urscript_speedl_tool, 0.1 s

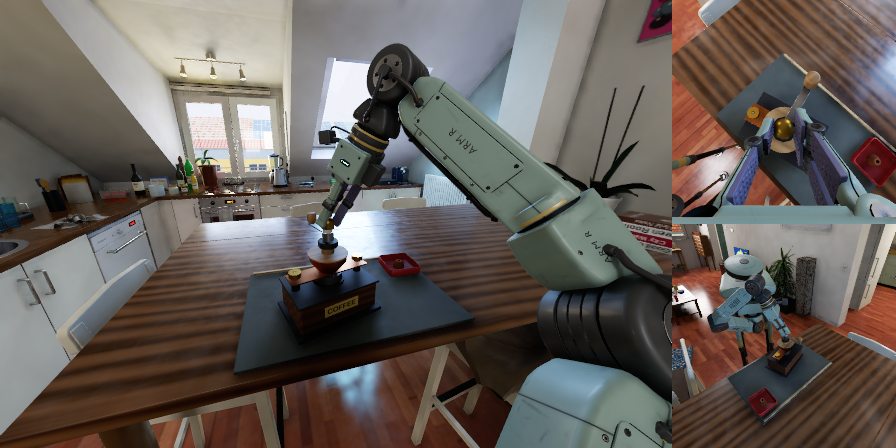R -14 128 422, -41 88 25, 52 0 85, 25. Base. Head 13 19. Camera 353, 0 32 95, 100 0 0

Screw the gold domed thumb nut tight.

speedl(in_tool([0.000, -0.008, 0.001, -1.05, 0.00, 1.91]), a=5)
rq_move(215)
set_base([0.000, 0.000, 0.00])
set_head([0.00, 0.00])
